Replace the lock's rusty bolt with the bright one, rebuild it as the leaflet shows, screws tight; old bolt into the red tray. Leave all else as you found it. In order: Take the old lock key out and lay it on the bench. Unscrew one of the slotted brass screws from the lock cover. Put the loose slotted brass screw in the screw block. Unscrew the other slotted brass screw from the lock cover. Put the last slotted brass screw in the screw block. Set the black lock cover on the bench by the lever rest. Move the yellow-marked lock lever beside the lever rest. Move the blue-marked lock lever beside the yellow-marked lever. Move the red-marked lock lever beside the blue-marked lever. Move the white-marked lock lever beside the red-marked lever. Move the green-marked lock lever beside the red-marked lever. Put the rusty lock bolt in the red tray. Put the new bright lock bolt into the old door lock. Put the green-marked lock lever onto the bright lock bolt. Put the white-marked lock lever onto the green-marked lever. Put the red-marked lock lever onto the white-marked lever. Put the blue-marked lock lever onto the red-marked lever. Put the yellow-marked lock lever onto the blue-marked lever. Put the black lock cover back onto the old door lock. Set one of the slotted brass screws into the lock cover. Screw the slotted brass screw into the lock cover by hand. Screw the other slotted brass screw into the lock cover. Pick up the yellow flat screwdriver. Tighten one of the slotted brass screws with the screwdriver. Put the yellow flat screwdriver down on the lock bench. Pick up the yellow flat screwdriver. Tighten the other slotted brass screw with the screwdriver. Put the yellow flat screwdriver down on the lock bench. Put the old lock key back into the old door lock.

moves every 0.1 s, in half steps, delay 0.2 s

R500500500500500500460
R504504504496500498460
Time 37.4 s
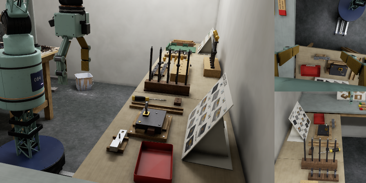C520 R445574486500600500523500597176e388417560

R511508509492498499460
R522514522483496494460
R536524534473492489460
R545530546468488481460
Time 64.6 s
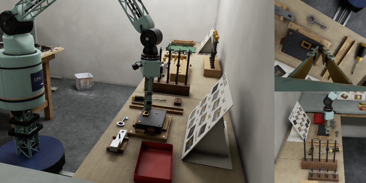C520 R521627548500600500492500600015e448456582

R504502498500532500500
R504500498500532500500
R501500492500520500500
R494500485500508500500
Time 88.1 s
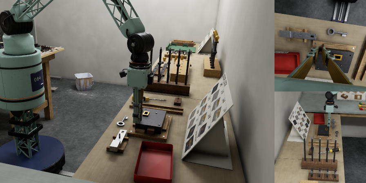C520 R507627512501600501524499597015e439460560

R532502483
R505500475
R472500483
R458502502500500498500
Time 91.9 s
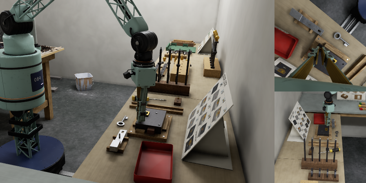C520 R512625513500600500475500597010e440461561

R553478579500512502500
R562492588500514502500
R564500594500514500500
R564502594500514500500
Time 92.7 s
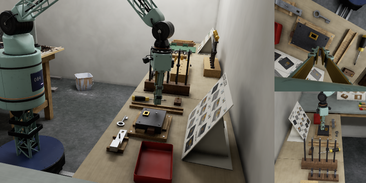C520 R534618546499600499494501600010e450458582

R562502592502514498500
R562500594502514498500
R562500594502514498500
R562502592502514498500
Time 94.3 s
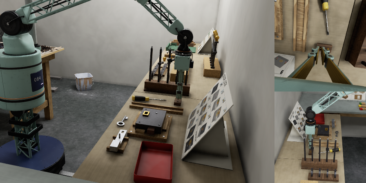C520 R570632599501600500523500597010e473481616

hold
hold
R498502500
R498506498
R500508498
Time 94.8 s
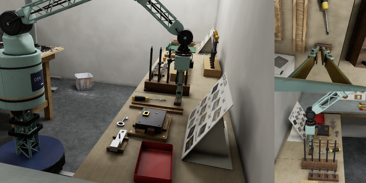C520 R570632599501600500524500597010e473481616

R500510500500498502500
R500510500
R500512500
R500510500
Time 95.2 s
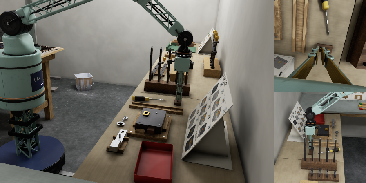C520 R569634599500600500523500597010e473482615

R500510500
R500508500
hold
R500502500
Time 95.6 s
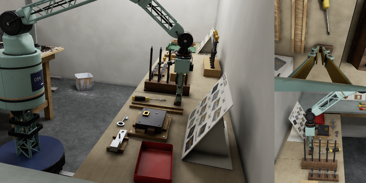C520 R570636599500600500523500597010e474484615

hold
hold
R500500500500500500510
hold
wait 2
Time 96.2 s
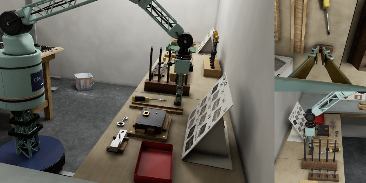C520 R570636599500600500523500597010e474485615

hold
hold
R500492500
R500476500
R495450494500498500500
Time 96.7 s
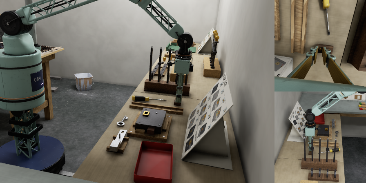C520 R570636599500600500523500597020e474485615

R489424487500492500500
R477424468500478500500
R460444446500462500500
R448474429502454502500
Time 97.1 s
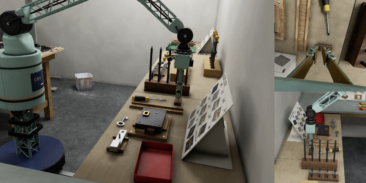C520 R568627598500600500520500598020e471477615

R442490422502452502500
R444498423500450502500
R442500424498450502500
R442498424498450502500
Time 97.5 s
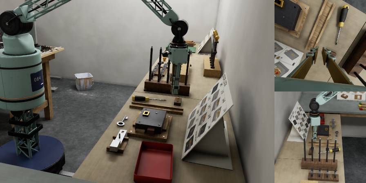C520 R558619584501600501489499599020e464466606

R442500424498450502500
R444500423498450502500
R444500423498450502500
R442500424498448502500
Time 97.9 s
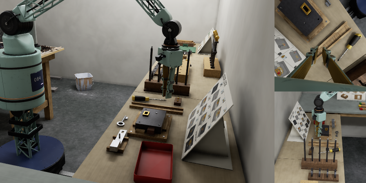C520 R546619567501600501453500588020e457461596

R444500423498450502500
R444500423498450502500
R444500423498450502500
R444502427498452502500
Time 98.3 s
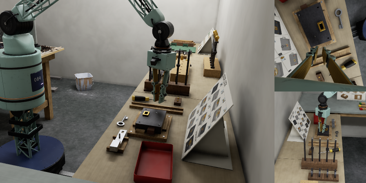C520 R533619551501600501423500564020e451457586

R449504431498454502500
R460514448498466502500
R477526470498482502500
R491524489498492502500
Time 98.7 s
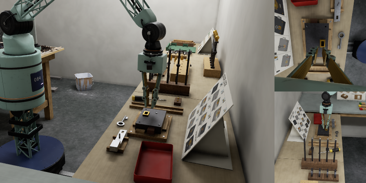C520 R522619535501600501405501532020e445455576

R500512498
hold
R500500502
hold
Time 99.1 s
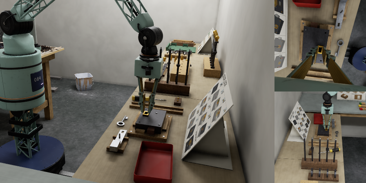C520 R519623531500600501403500523020e444457573

hold
R500500500500500500522
hold
hold
hold
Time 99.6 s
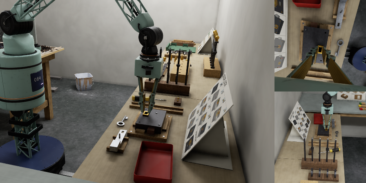C520 R519623531500600500403500523020e445457573

hold
hold
hold
R500508500
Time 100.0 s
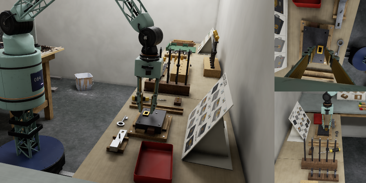C520 R519623531500600500403500523042e445457573

R500518500500502500500
R502520500
R500516500
R500508500
hold
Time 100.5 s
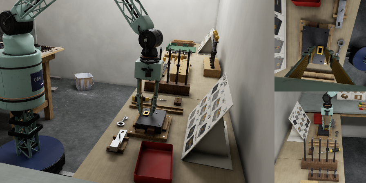C520 R519626531500600500403500524042e446459572

hold
R500500500500500498460
R500500500500500498460
R500500500500500500460
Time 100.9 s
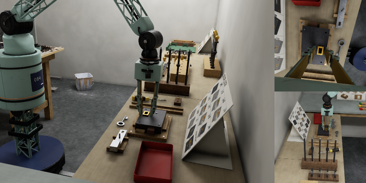C520 R519627531500600500403500524042e446460572

R500500500500500500468
hold
hold
R500498500
R500484500
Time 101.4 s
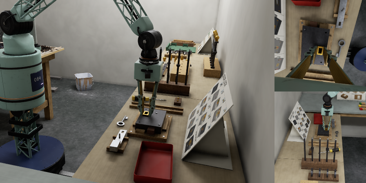C520 R519627531500600500403500524028e446459572

R502468504500502500500
R514452517500514500500
R527450529500528500500
R535464547500540500500
R543482550498546500500
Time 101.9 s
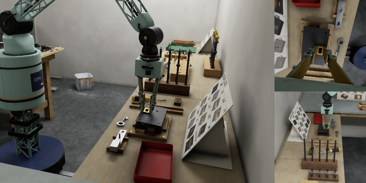C520 R520622532500600500404500528028e445457574

R548496553500548500500
R548496553500548498500
R546496552500548496500
R544496554500548496500
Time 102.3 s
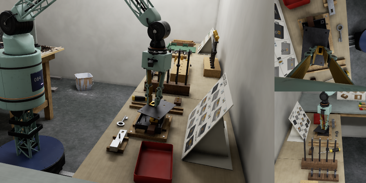C520 R528618543498600500419499558028e449457581

R546496552500548496500
R546496554502548498500
R544498554502548498500
R546498554500548498500
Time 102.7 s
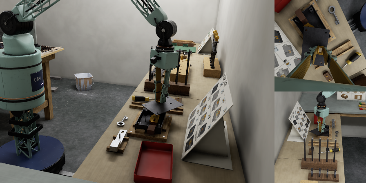C520 R538618554499600500445500584028e454459589

R546496554498548498500
R546496552500548496500
R546498552500548496500
R544502552500546498500
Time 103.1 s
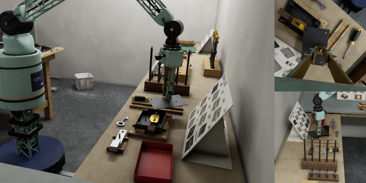C520 R548618565499600500480500598028e459463596

R539518546500540498500
R530540535500532498500
R518558520500520498500
R507562509500508498500
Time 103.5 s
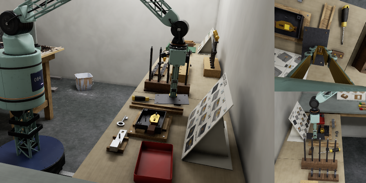C520 R557619576499600500514500599028e464469602

R500552500
R500536498
R498522498
R500512500
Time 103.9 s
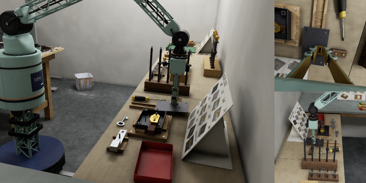C520 R560632579500600501524499597028e468477603

R500502500
hold
hold
R500496500
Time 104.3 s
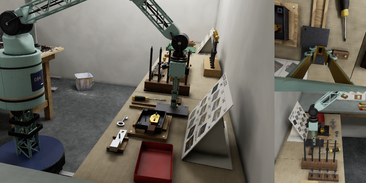C520 R560636579500600500523500597028e469480603

hold
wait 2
R500500500500500500540
R500500500500500500540
R500500500500500500540
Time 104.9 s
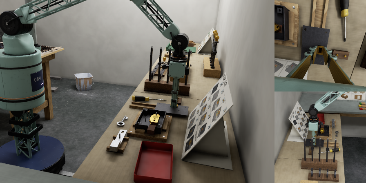C520 R560635579500600501523499597028e469479603

R500500500500500500540
R500500500500500500540
R500502500500500500540
R500500500500500500536
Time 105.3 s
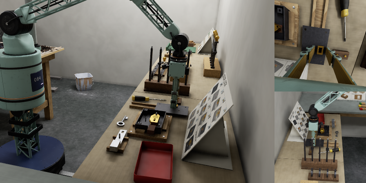C520 R560635579500600501523499597060e469479603

R500500500
hold
hold
R500496500
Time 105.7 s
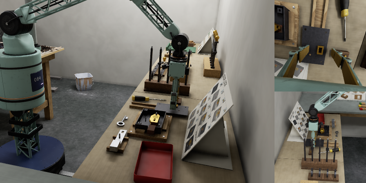C520 R560635579500600501523499597103e469479603

R500482498
R495460490
R485436475
R471432457
R459452432
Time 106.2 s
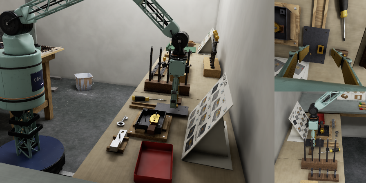C520 R560631578500600500523500597103e468476603

R449480415
R444496405
R444498405
R444500405
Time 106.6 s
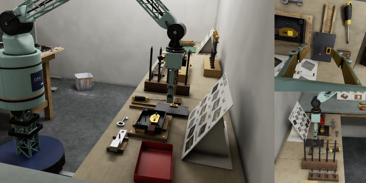C520 R551621565501600500523499597103e461467595

R444500405
R444500405
R449508413
R459528432
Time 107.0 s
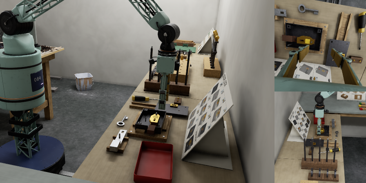C520 R539621545501600501523499597103e454464582

R473544455
R488546479
R497536494496500500500
R500522502
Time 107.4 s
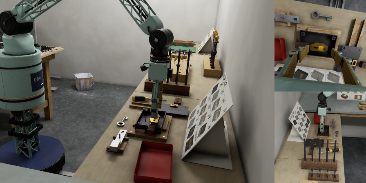C520 R530626529500600502523498597103e450466572

R500512502
hold
hold
R500500500
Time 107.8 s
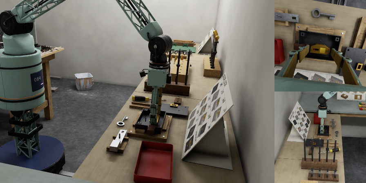C520 R530632529500600500523500597103e452469571

hold
R500500500500500500475
hold
hold
hold
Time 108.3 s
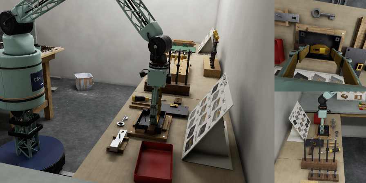C520 R530632529500600500523500597101e452469571

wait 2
R500496500
R500480500
R497462508
R489444525
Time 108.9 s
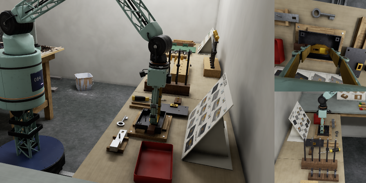C520 R530632529500600500523500597090e452469571

R477444551
R468464576
R459490593
R456502599
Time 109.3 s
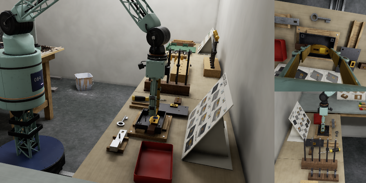C520 R527622534501600500523500597090e448459576

R456498599
R456498597
R456500597
R456500599
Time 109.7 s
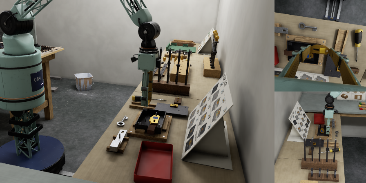C520 R518620555502600499523501597090e445448588

R459508593
R463526584
R471544567
R480558542
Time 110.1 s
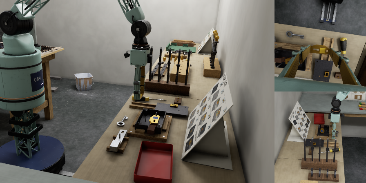C520 R509621575502600499523501597090e443440599

R490560521
R497552508
R500536502
R500522500
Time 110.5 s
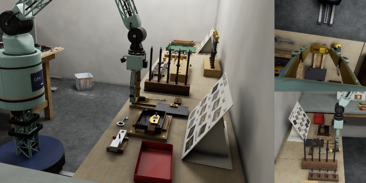C520 R504632586500600499523501597090e449445603

R500512500
hold
hold
R500500500500500500513
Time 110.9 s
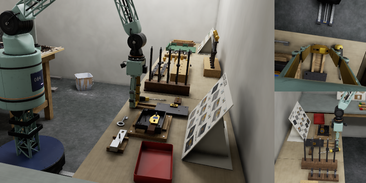C520 R504638586500600500523500597090e451449602

hold
hold
hold
hold
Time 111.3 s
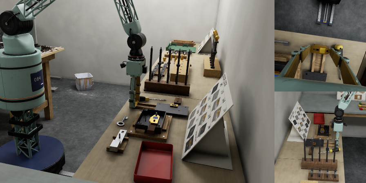C520 R504638586500600500523500597098e451449602

R500488500
R500472498
R505446489
R511428475
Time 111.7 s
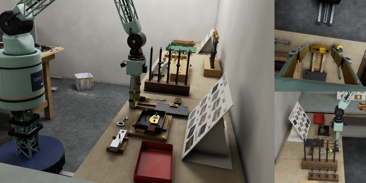C520 R504636586500600500523500597104e451448602

R521432450500500502500
R532454426
R541480409
R542494405
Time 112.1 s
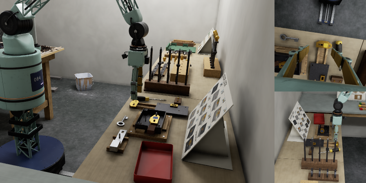C520 R508622579501600500523500597104e444441601

R542502403
R544504403
R542502403
R544502403
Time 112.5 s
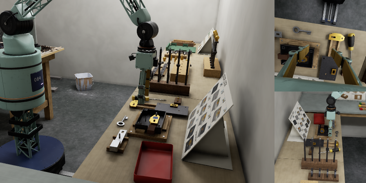C520 R517621558499600501523499597104e445447590

R544504403
R542506405
R532526426
R519548454
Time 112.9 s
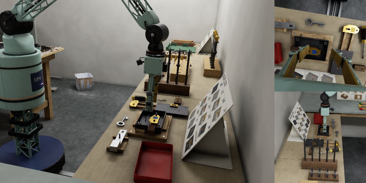C520 R526621538499600502523499597104e448457578

R510554479
R503542494
R500528500
R500518502
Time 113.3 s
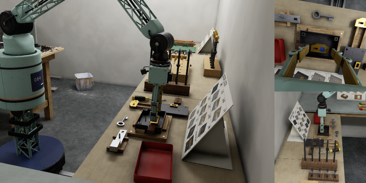C520 R530630529499600501523499597104e451469571

hold
R500502500
hold
hold
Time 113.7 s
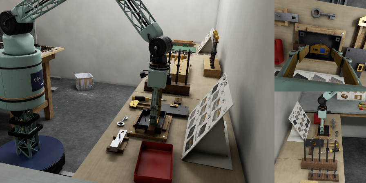C520 R530633529500600500523500597104e452471571

R500500502500500500475
hold
R500500500
hold
hold
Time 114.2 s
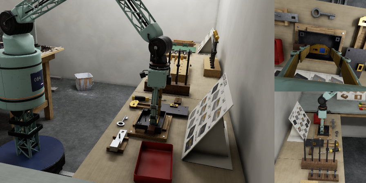C520 R530633529500600500523500597091e452470571

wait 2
R500486500
R500468502
R496446519
R490436541
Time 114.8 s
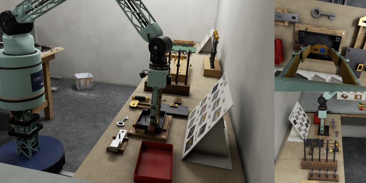C520 R530632529500600500523500597090e452470571

R481450572
R474478597
R471500610
R473500611
